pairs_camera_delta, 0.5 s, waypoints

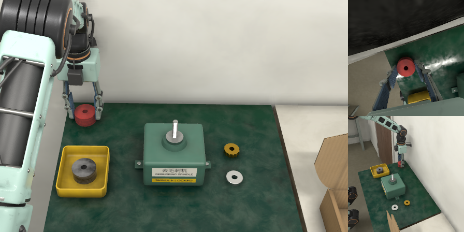R -232 -15 1206, -3 71 70, 100 4 0, 55. Camera 879, 4 -71 -70

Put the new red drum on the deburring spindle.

position x=+1 y=-23 z=-22 rotation rx=+0.2 ry=+0.0 rz=+0.0 grip=-13
